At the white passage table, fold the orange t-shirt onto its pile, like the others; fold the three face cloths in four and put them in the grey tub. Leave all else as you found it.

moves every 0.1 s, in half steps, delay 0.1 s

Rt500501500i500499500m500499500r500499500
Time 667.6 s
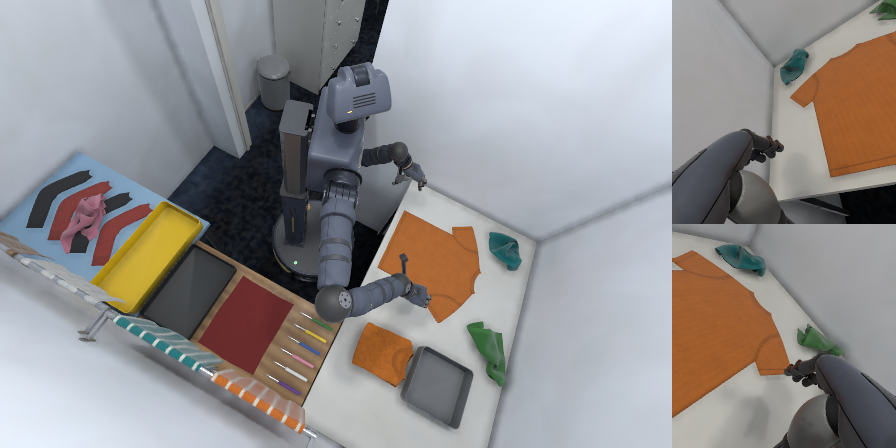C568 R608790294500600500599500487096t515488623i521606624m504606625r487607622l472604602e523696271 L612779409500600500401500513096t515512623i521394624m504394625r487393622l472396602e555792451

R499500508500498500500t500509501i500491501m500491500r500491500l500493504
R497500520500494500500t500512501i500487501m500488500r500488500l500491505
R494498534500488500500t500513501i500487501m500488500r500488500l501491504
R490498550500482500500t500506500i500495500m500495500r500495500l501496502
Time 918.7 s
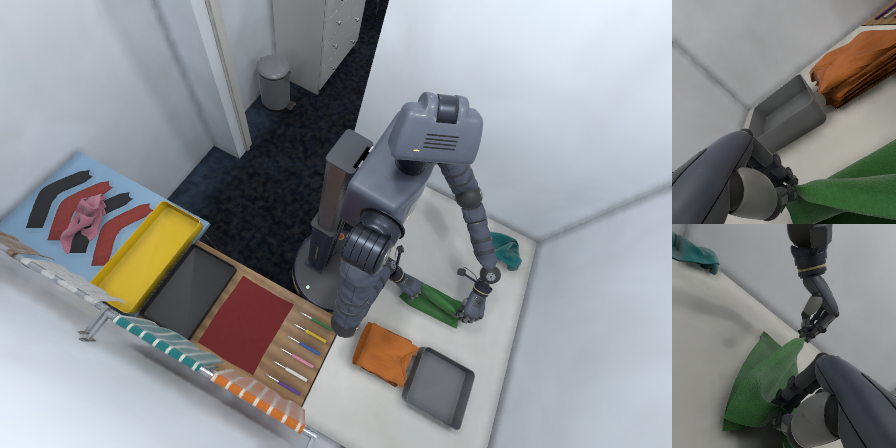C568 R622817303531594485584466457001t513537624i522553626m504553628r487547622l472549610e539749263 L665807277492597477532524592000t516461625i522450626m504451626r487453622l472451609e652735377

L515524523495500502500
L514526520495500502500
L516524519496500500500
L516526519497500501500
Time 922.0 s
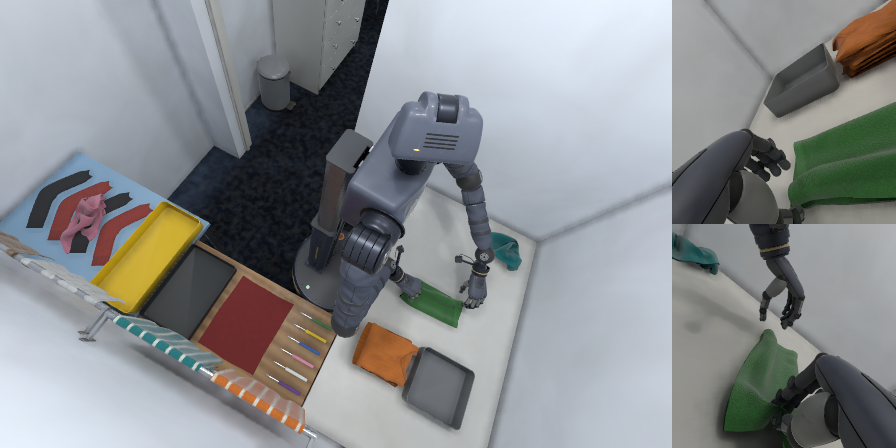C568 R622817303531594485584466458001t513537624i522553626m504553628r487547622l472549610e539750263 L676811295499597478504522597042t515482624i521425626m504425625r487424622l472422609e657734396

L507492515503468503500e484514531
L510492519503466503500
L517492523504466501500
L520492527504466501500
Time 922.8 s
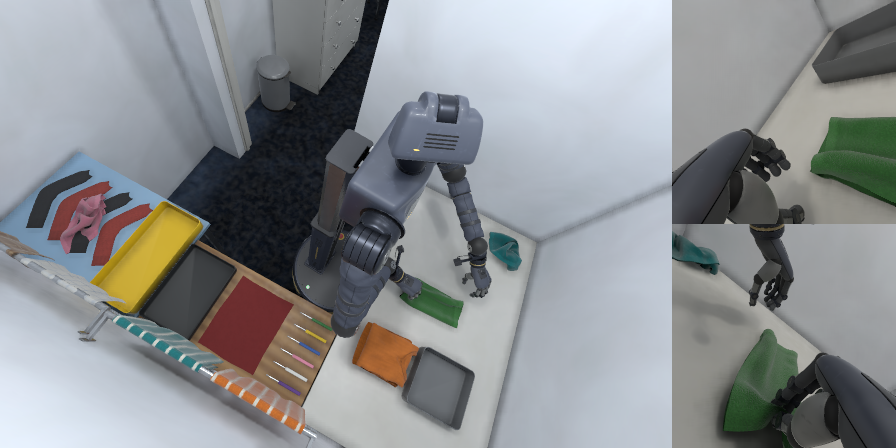C568 R622817303531594485584466457001t513537624i522553626m504553628r487547622l472549610e539749263 L682808305505598483456517588042t515482624i521425626m504425625r487424622l472422609e645743408

L524492534504468501500
L525492535504468501500
L527494538506466502500
L528494540506466502500
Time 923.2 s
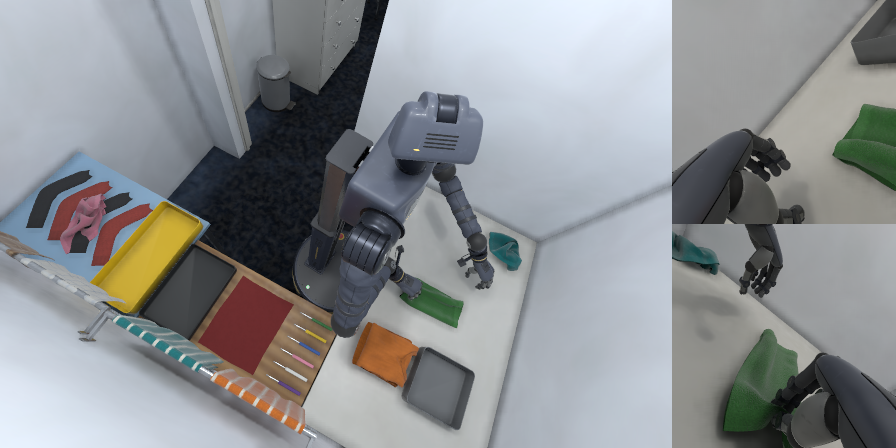C568 R622817303531594485584466458001t513537624i522553626m504553628r487547622l472549610e539749263 L688806313507599487435514575042t515482624i521425626m504425625r487424622l472422609e638748411

L528492540504468501500
L528492540504468501500
L528492540504470501500
L525494537504472501500
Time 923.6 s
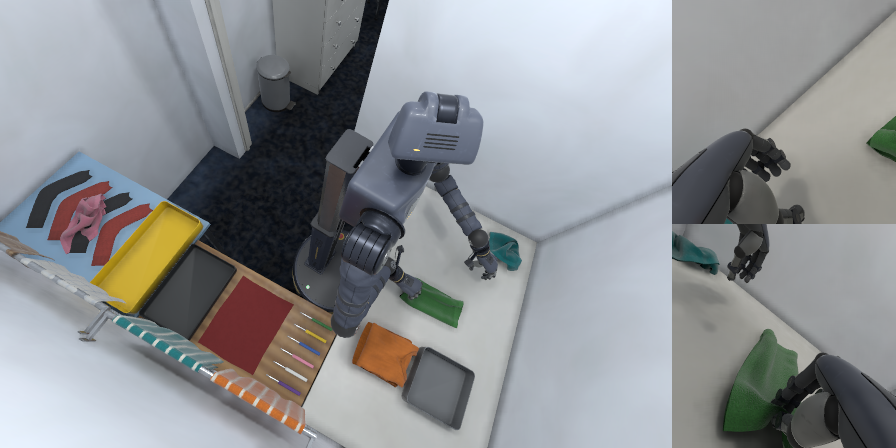C568 R622817303531594485584466457001t513537624i522553626m504553628r487547622l472549610e539749263 L694804323508599492418511556042t515482624i521425626m504425625r487424622l472422609e633750411

L522494532504476500500
L517496523504482501500
L513496516502486501500e503498499
L507498509
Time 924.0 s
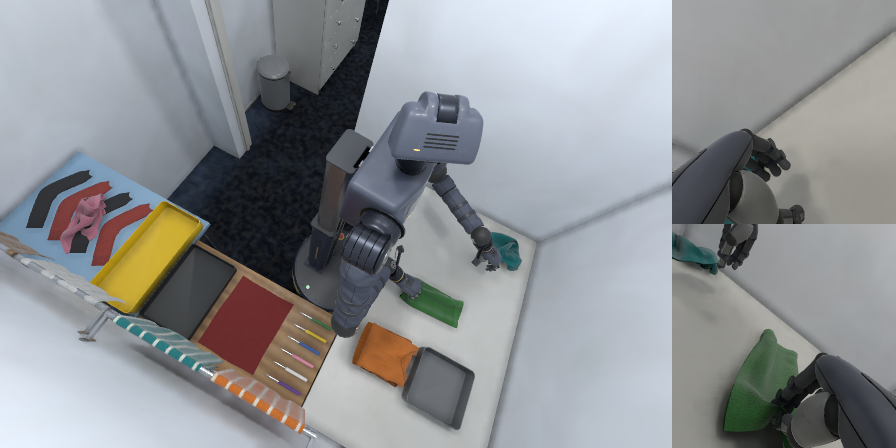C568 R622817303531594485584466457001t513537624i522553626m504553628r487547622l472549610e539749263 L699803330508600496409509540042t515482624i521425626m504425625r487424622l472422609e631751411

hold
hold
hold
L496500494500504500500t500508500i500491500m500491500r500492500l500492500
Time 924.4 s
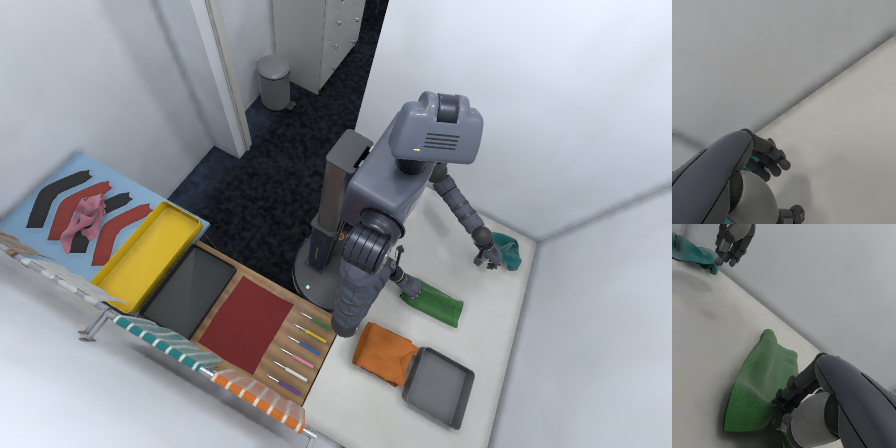C568 R622817303531594485584466458001t513537624i522553626m504553628r487547622l472549610e539749263 L700803331508600497408509537042t515482624i521425626m504425625r487424622l472422609e631751411

L492500486500510500500t500510500i500490500m500490500r500490500l500490500
L486500480500518500500
L482500474502524501500
L478500468502528501500
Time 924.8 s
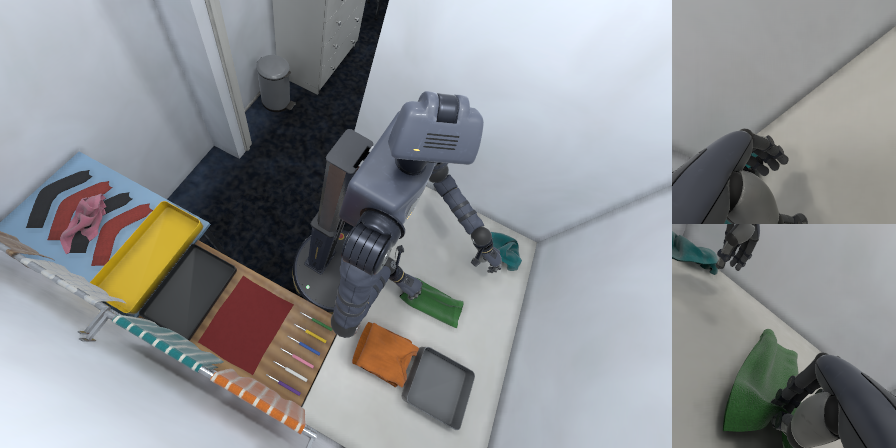C568 R622817303531594485584466457001t513537624i522553626m504553628r487547622l472549610e539749263 L697803328508600496412508547061t515491624i521415626m504415625r487415622l472412609e632750411

L476502466499530502500
L476504466499532502500
L476502466500532500500
L476502466500532500500
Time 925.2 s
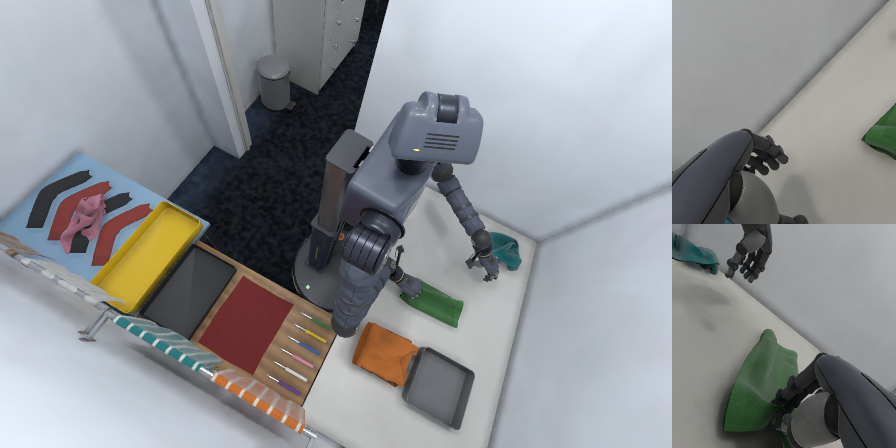C568 R622817303531594485584466457001t513537624i522553626m504553628r487547622l472549610e539749263 L692804320506600495425508566062t515492624i521415626m504415625r487414622l472412609e636748411

L478504468501534503500
L478504468501534503500
L478504468500532500500
L479504471500532500500
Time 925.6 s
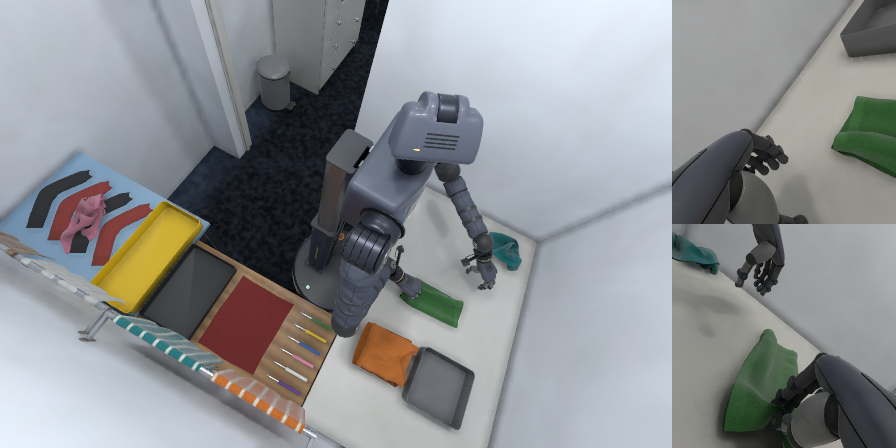C568 R622817303531594485584466457001t513537624i522553626m504553628r487547622l472549610e539749263 L687805313504600495444507583062t515492624i521415626m504415625r487414622l472412609e642745409

L481504472499532502500
L480506473501532503500
L480506473502532501500
L482504474500534500500
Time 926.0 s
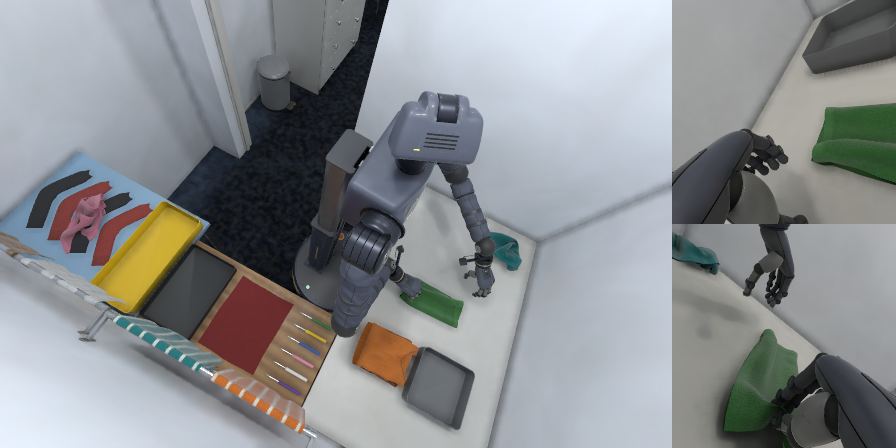C568 R622817303531594485584466458001t513537624i522553626m504553628r487547622l472549610e539749263 L683806307502600495467505594062t515492624i521415626m504415625r487414622l472412609e648742406

L482504474499534502500
L477508470501532503500
L471512464502532501500
L468516460500532500500
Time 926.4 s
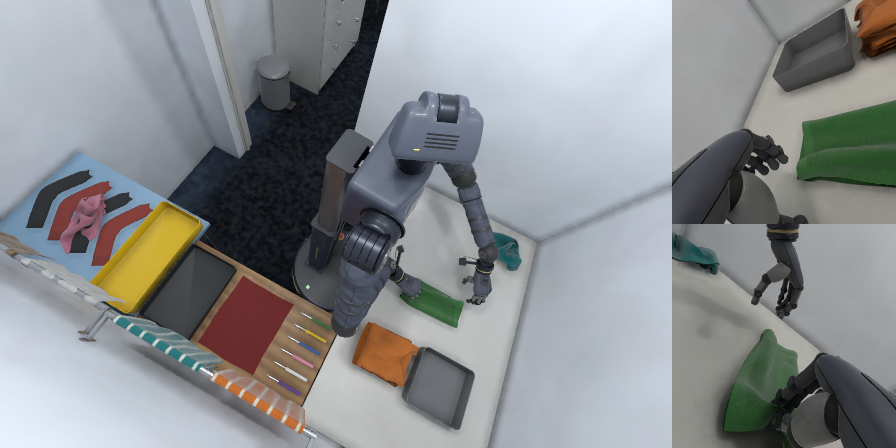C568 R622817303531594485584466458001t513537624i522553626m504553628r487547622l472549610e539749263 L678808300500600495491505600062t515492624i521415626m504415625r487414622l472412609e653738400

L467520458500532500500
L468524460503532499500
L471524464503532499500
L476524472500534500500
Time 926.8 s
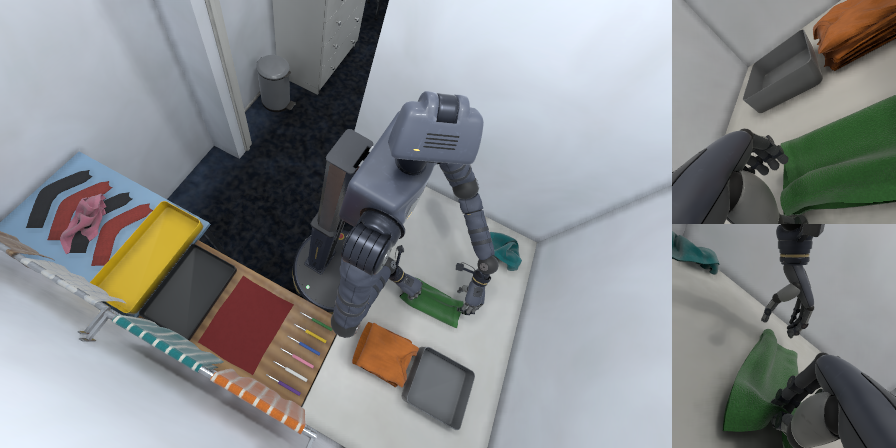C568 R622817303531594485584466457001t513537624i522553626m504553628r487547622l472549610e539749263 L671812291499600497516503599062t515492624i521415626m504415625r487414622l472412609e653737387

L482522479500532500500
L490524486500526500500
L496524492500518500500
L498524499
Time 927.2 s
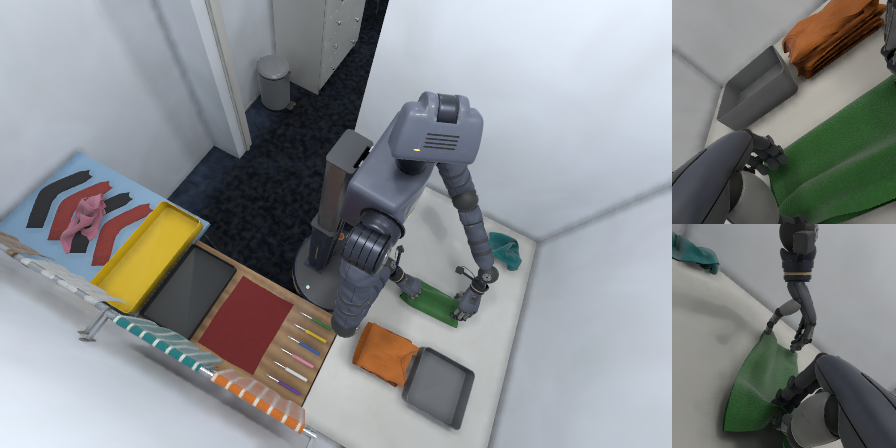C568 R622817303531594485584466457001t513537624i522553626m504553628r487547622l472549610e539749263 L668818287498600497537504593062t515492624i521415626m504415625r487414622l472412609e650736374

L497522501501502498500
L499514502
hold
L502500501500500500500
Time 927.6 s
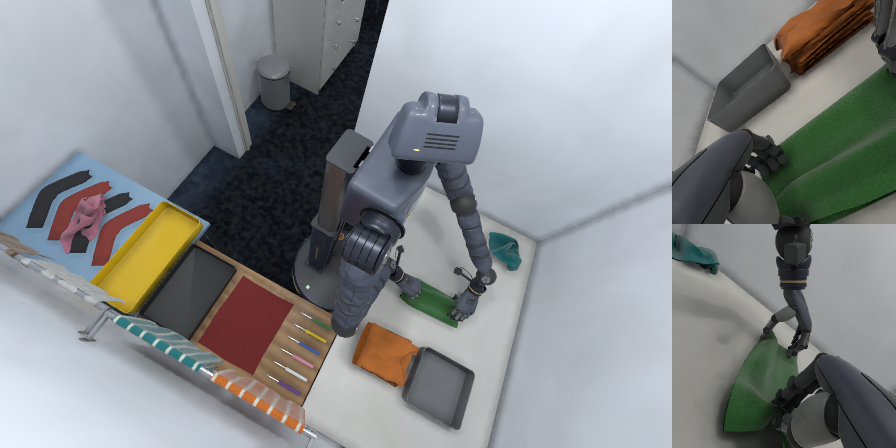C568 R622817303531594485584466457001t513537624i522553626m504553628r487547622l472549610e539749263 L667822287499600497539503592062t515492624i521415626m504415625r487414622l472412609e647736370

hold
hold
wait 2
L500502500
L500504500
